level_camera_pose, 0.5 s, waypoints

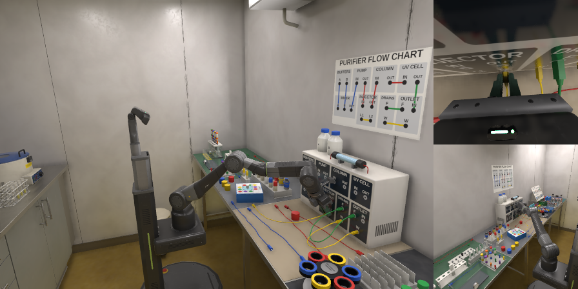R 502 626 1121, 46 88 13, 27 0 -96, 13. Base. Camera 683, -1 23 97, 100 4 0
R625656530546588513527500404013 B500500500

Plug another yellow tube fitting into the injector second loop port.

R629657531550585514527500404000
